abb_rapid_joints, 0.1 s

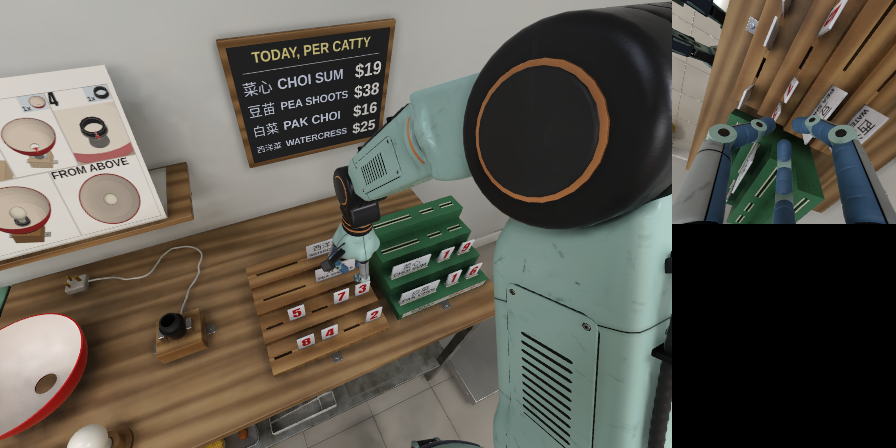R joints -12 18 115 -2 40 2, 411 88 960, -1 0 -100, 98 19 -1, 23, tips 0 -20 146, 17 10 146, -17 10 146. Torso joints 285. Base. Head -10 48. Camera 49 196 1535, 66 -12 -74, -18 -98 0
MoveAbsJ [-11.7,18.4,114.9,-1.7,40.1,2.2], vmax, fine, tool0;
g_MoveTo 23.3;
Set_thumb [0.0,-20.1,146.5];
Set_index [16.8,9.5,146.2];
Set_middle [-16.7,10.2,146.4];
Set_torso [285.4];
Set_base [0.0,0.0,0.0];
Set_head [-10.4,48.1];

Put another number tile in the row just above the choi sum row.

MoveAbsJ [-18.8,20.0,114.2,-2.9,39.3,9.8], vmax, fine, tool0;
Set_thumb [0.0,-20.2,146.4];
Set_index [16.1,9.3,146.6];
Set_middle [-16.0,9.7,146.8];
Set_head [-10.4,48.3];
